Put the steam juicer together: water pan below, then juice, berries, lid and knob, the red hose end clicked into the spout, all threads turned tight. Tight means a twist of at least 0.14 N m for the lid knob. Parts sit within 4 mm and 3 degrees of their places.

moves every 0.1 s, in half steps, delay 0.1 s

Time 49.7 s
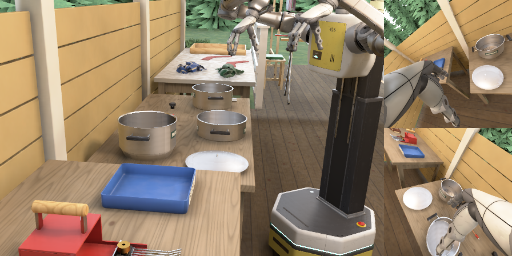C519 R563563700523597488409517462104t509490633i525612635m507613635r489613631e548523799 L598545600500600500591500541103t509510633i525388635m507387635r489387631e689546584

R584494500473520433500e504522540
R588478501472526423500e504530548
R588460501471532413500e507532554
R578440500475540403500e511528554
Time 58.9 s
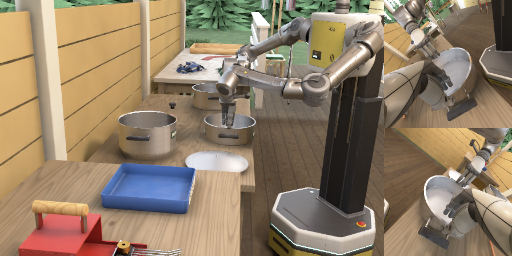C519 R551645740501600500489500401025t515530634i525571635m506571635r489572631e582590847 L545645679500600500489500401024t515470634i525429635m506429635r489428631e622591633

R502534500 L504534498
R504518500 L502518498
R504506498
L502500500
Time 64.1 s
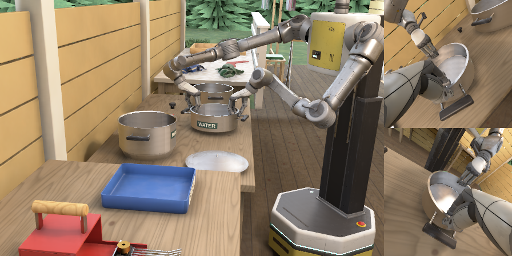C519 R503646754501600500593499464000t518546633i522560635m506561635r489564631e552574798 L559646732500600500593500464000t518454633i523439635m506438635r489436631e640622660

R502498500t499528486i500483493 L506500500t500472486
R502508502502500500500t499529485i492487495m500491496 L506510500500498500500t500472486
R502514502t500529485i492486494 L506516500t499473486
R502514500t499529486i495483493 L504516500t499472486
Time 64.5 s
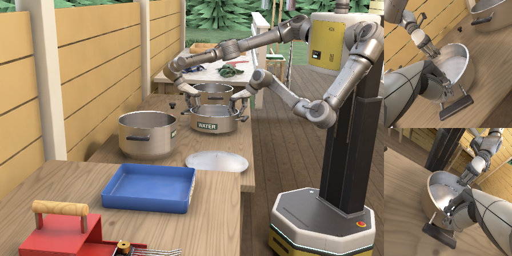C519 R503649754501600500593499464000t518546633i526561635m507561635r489564631e552575795 L560648732500600500593500464000t518454633i523439635m506438635r489436631e641623661

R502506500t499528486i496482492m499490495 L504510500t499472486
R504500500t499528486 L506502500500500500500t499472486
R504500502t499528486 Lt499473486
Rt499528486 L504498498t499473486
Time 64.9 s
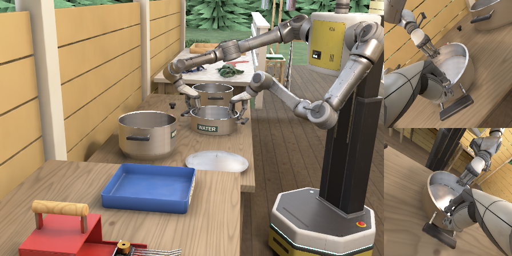C519 R503650754501600500593499464000t518546633i527561635m506561635r489564631e552576794 L560650732500600501593500464000t518454633i523439635m506438635r489436631e642624661

Rt499528486 Lt499473486
R502502502t499515494i497491497m500495498r500498499 L504500500t499486494i500509496m500505498r500503499
R502500502t500499500i500499500m500499500r500499500 L504498500t500500501i500501500m500501500r500501500
R502498502500502500500i500501500m500501500r500501500 L504496500t500501500i500499500m500499500r500499500
R502498502 L502496500500500500500
R504496500t500500499i500500499m500500499r500501500 L502494500t500500499i499500499m500499499r500499500
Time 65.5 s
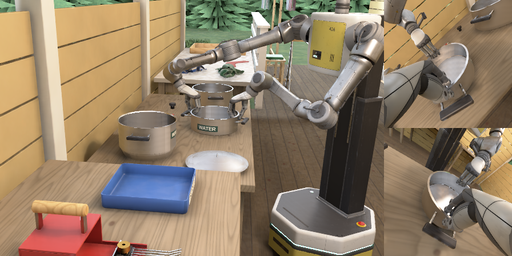C519 R503650754501600500593499464003t518545633i527564636m506563636r489566631e552576794 L560650732500600501593500464003t518456634i524437636m506437636r489435631e642624661

R504494500t500499500m500500499 Lt500501500i499499500r500499500
R504482500t499494500i500504499m500504499r500504500 L504480500t499505500i499495500m500495500r500495500
R504460500500500500500t498488501i500508500m500509500r500508500 L504460500t498511500i501491500m500492500r500492500
R506434500t498488501i498510500m500509500r500508500 L502434500t498512500m500493500r500492500e468478496
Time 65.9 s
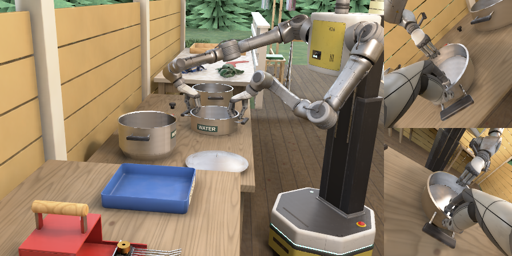C519 R502647754501600500593499464009t517541633i527566635m506566634r489569631e552574796 L560647732500600501593500464009t517459634i523434635m506433635r489431631e640623661

R504412500i498504501m500504501 L502414498i502497500r500496500e445456477
R504400500i498500500m500500501r500501500 L502402498m501500500r500499500e430436464
R504400498m500498500r500498500e489450517 L502402498r500502500e428426464
R504410498t500499500i500499500e489442511 L502410498t500501501r500503500e432420463
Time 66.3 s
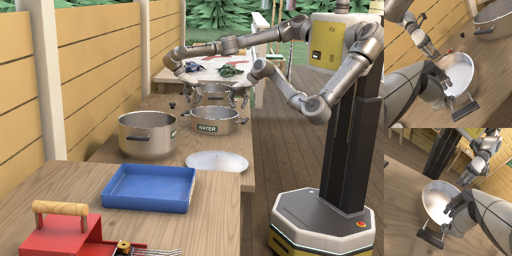C519 R503629754501600500593499464025t515531634i525572635m506572636r489575631e550566804 L560629732500600501593501464024t515469634i525429635m506428635r488426631e628612655

R504424500r500497500e490448505 L502422500e438418461
R504446500 L502446498e454434468
R502474500r500499500 L502474500e477466485
hold
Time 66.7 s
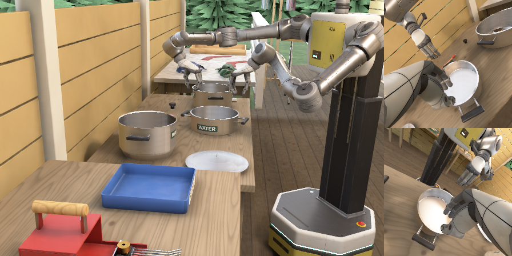C519 R503616754501600500593499464025t515530634i525572635m506571635r489572631e549558806 L560616732500600501593501465025t515470634i525429635m507429635r489428631e619599649

hold
hold
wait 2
R506498498
hold
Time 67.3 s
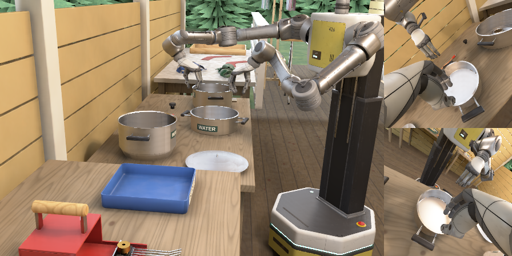C519 R502616754501600500593499464025t515530634i525572635m506571635r489571631e549558806 L560615733500600501593500464025t515470634i525429635m507429635r489428631e619599649

R506496500
hold
hold
B500500499
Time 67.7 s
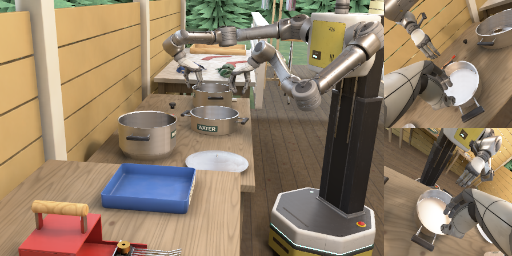C519 R503616754501600500593499464025t515530634i525572635m506571635r489571631e549558806 L560615733500600501593500464025t515470634i525429635m507429635r489428631e619599649

B503497493
B508492480
B514486465
B519480451
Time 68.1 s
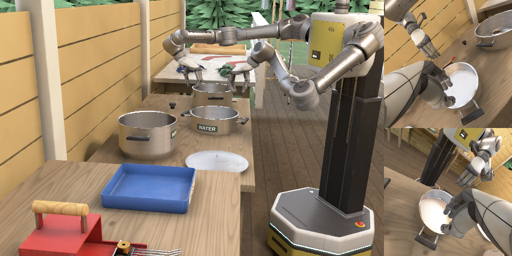C519 R501615762501600501592499460025t515530634i525572635m506571635r489571631e549558815 L557615738500600501592501461025t515470634i525429635m507429635r489428631e610599654

B524475441
B527471432
B528469427
B529468424
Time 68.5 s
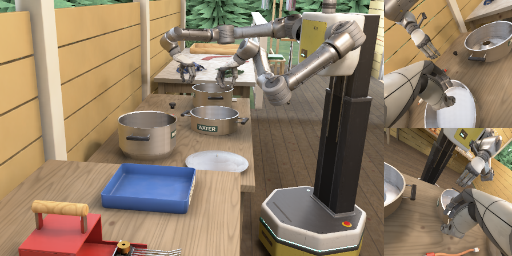C519 R493616802502600500583499444025t515530634i525572635m506571635r489571631e551558847 L544616768500600501583500445025t515470634i525429635m507429635r489428631e580599677

B528469426
B527471430
B524474438
B520478448
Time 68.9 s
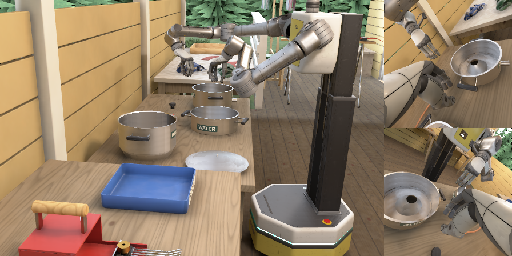C519 R495616849501600499570499428025t515530634i525572635m506571635r489571631e560558880 L537616805500600501570500429025t515470634i525429635m507429635r489428631e554599708

B515484460
L504496494 B510490474
B505496489
hold
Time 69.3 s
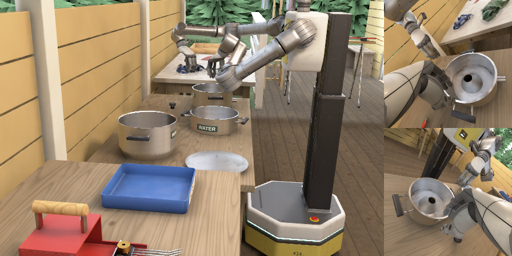C519 R499616872501600499562498421025t515530634i525571635m506571635r489571631e565558893 L537615824500600500562500422025t515470634i525429635m507429635r489428631e545599721

R502496494
hold
hold
hold
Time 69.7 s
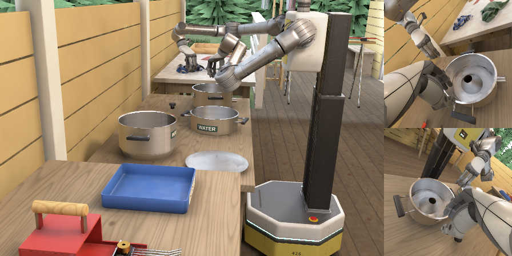C519 R499616871501600500562499421025t515530634i525572635m506571635r489571631e565558892 L537615823500600501562500422025t515470634i525429635m507429635r489428631e545599721

hold
hold
R526502501500514500500t500498500i500502500m500502500r500502500 L494504496500514500500t500502500i500498500m500498500r500498500
R550510505500532500500t499496500i500503500m500504500r500504500 L486510499500532500500t499503500i500497500m500496500r500496500
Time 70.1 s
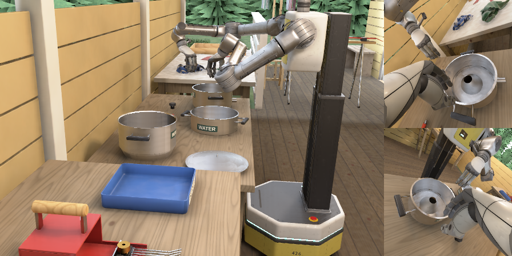C519 R499616871501600499561499421025t515530634i525572635m506571635r489572631e567559894 L536615823501600501561500421025t515470634i525429635m507429635r489428631e545599720

R573518512500546502500 L480516499500546500500i500497500r500497500
R587520514500554502500 L476520497500554500500
R597520513500560500500 L470522496502560500500
R599520511498564500500e636478573 L468522496502562500500
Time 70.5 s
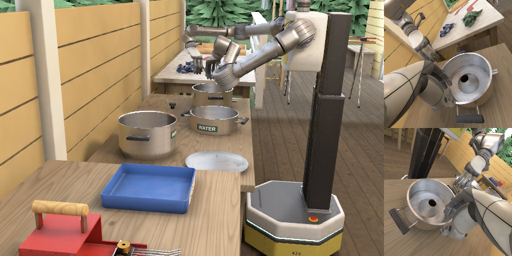C519 R514620874500600501531500405032t515526634i525574635m506575635r489575631e591560912 L532620823500600500531499405031t515473635i525426635m507425635r488425631e540593713

R599522511498564500500 L468524496502562500500
R595522513498560500500 L470522496502560500500
R587520512498554500500 L474520497502554500500
R577518510500548500500 L476516497502548500500
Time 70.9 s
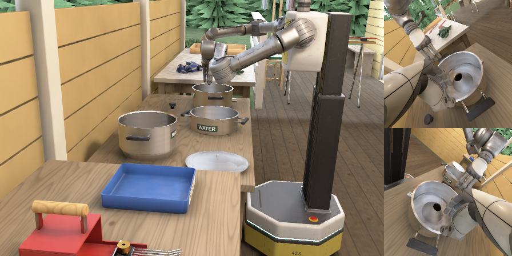C519 R533625877500600500487500401032t515526634i525574635m506575635r489575631e617551923 L525625823500600500487500401031t515473635i525425635m507425635r488425631e536584713

R562514505500540500500 L482512497500538500500
R548510504498530500500 L486508497500530500500
R528504501498516500500 L494506496500518500500
R510500499500506500500
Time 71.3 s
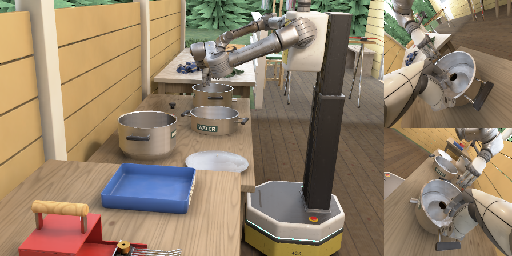C519 R545628879500600500462500408032t515526634i525574635m506575635r489575631e629543925 L521628823500600500461500408031t515473635i525425635m507425635r488425631e534581717

hold
hold
hold
hold
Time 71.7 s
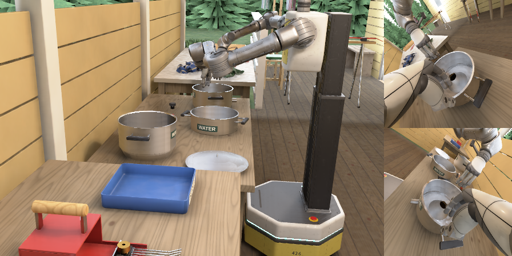C519 R545628878500600500461500408032t515526634i525574635m506575635r489575631e629543925 L521628823500600500461500408031t515473635i525425635m507425635r488425631e534581717

R502498500
hold
hold
hold
R502518498 L502520498
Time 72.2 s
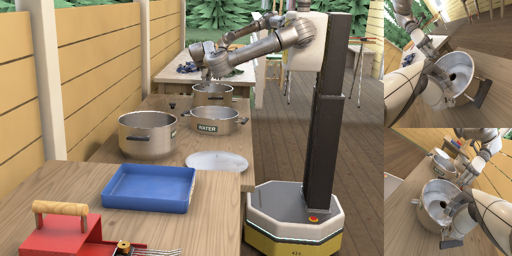C519 R545628879500600500461500408032t515526634i525574635m506575635r489575631e629543925 L521628823500600500461500408031t515473635i525425635m507425635r488425631e534581717

R502540498 L502540498
R502552498 L502552500
R502552498 L500552500500500502500
R502544498e486530497 L502546498
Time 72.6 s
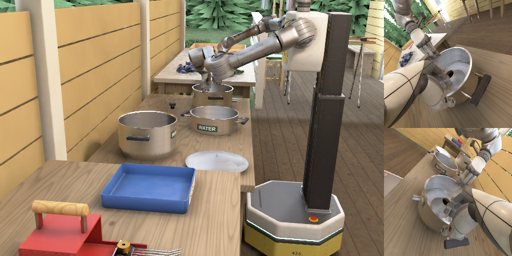C519 R545638879501600500461500408032t515526634i525574635m506575635r489575631e628550925 L521638823500600500461500408031t515473635i525425635m507425635r488425631e537585718

R502534498 L502536498
R502518498 L502518498
L502504498
hold
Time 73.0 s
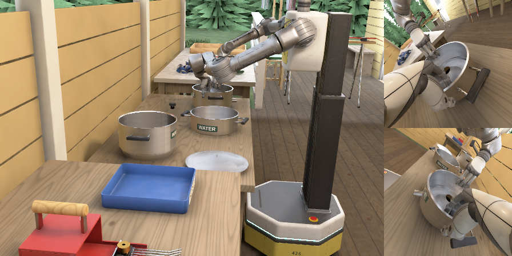C519 R545643879500600500461500408032t515526634i525574635m506575635r489575631e626552924 L521643823500600500461500408031t515473635i525425635m507425635r488425631e538588719

hold
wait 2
Rt501504500i500496500m500497500r500497500 Lt501495500i500503500m500503500r500503500
Rt501506500i500495500m500496500r500495500 Lt501493500i500505500m500504500r500505500
Ri500495500m500496500 Lm500504500r500505500
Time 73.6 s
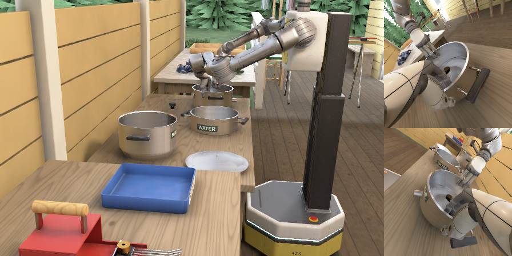C519 R545643879500600500461500408026t515530634i525571635m506573635r489573631e627552924 L521643823500600500461500408025t515469635i525428635m507428635r489428631e538588718

Rt501504500i500495500m500496500r500495500 Lt501495500i500505500m500504500r500505500
Rt501504500i500495500m500496500r500495500 Lt501495500i500505500m500504500r500505500
Rt501504500i500495500m500496500r500495500 Lt501495500i500505500m500504500r500505500
Rt501504500i500494500m500496500r500495500 Lt501495500i500505500m500504500r500505500
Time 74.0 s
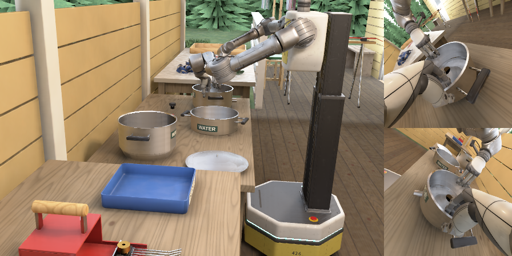C519 R545643879500600500461500408015t516535634i525565636m506568635r489566631e627552924 L521643823500600500461500408013t516462635i525434635m507433635r489434631e538588718

Rt501504500i500494500m500496500r500495500 Lt501495500i500505500m500504500r500505500
Rt501504500i500494500m500495500r500500499 Lt501495500i500505500m500504500r500505500
Rt501504500i500499499m500495500r500501500 Lt501495500i500505500m500505500r500500499
Rt501504500i499500499m500495500r500501500 Lt500499500i500506500m500505500r500499499
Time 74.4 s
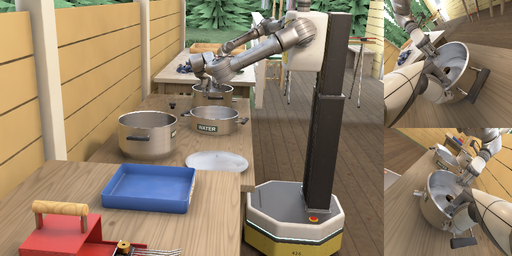C519 R545643879500600500461500408006t517540634i526561636m506562635r489565631e626552924 L521643823500600500461500408003t517458635i525440636m507438635r488437632e538588718

Rt501504500m501500500 Lt500500499i500500499m500505500
Rt501504500 Lt500498499i499502499m499500500
Rt501503500 Lt502484495i498510496m499502498r500501500
Rt500505498i500496499m499496499r500498499 Lt503472489i497517494m499506497r500503499
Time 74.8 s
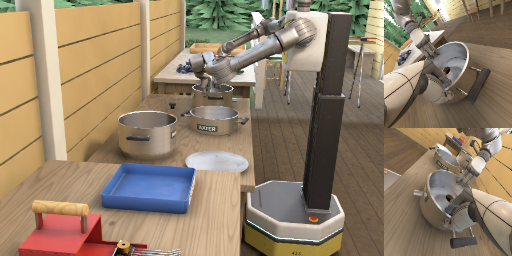C519 R545643879500600500461500408002t517544634i525562636m507563636r489566632e626552924 L521643823500600500461500408000t517457634i525440636m506440635r488436631e538588718

Rt502517493i498488496m499492497r500496499 Lt504464482i496522490m500510495r500504499
Rt503528485i497482492m499488495r500495498 L502498498t504466483i495522490r500505498
Rt503530484i497481492 Lt504466483
R502486498t503530484i497482492m500488495r500496498 L502486498t504467483m499510495
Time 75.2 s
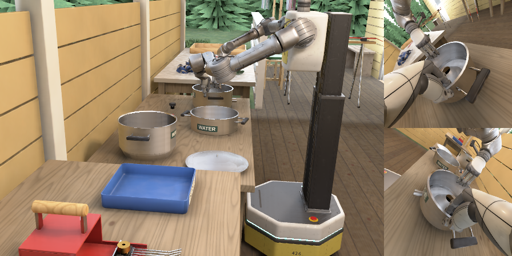C519 R545643879500600500461500408000t518546633i525560635m506561636r489564631e626552924 L521643823500600500461500408000t518455634i526441636m507440635r488437631e538588718

R502464498t503530485r500496499 L502466498t504466483
R502438498t503530485 L502438496t504466483
R502412498t503530484 L502414496t504466483
R502404498t503530484m498489494 L502406496t504466483
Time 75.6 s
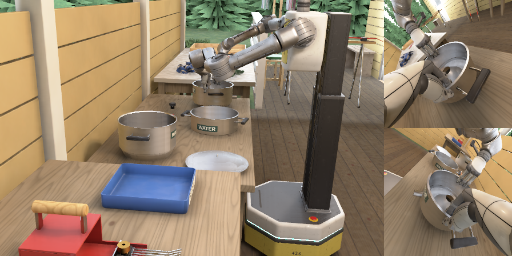C519 R545633879500600500461500408000t518546633i522560635m508561636r489564631e628545925 L521633823500600500461500408000t518455634i526441636m507440635r488437631e536583717

R502406500t503530484 L502408498t504467483
R502422500t503530484 L502422498t504466483
R500438500t503530484 L502438498t504467483
R500458498t502530485 L502458496t504467483
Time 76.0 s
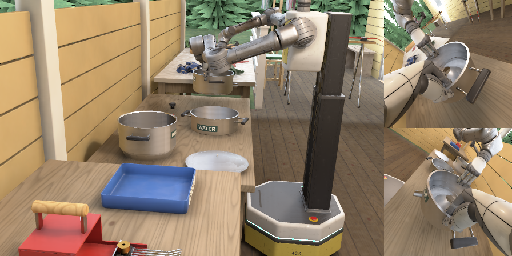C519 R545617879500600500461500408000t518546633i522560635m506561636r489564631e631536925 L521617823499600500461500408000t518455634i526441636m507440635r488437631e532575717

R502476498t502530485 Lt504467483
Rt502530484 Lt503467483
Rt502530484 Lt503467483
Rt502530484 Lt503467483
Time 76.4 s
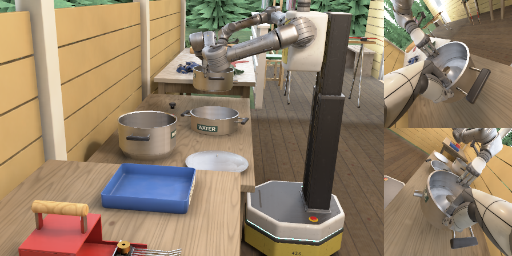C519 R545614879500600500461500408000t518546633i522560635m506561636r489564631e631534925 L521614823500600500461500408000t518455634i526441636m507440635r488437631e532574717

Rt502529485 Lt503467483i494522489 B499502503
Rt501529485 Lt503467483 B495508513
Rt501529485 Lt503467483 B489516528
Rt501529485 L503494490t503467483 B484525542
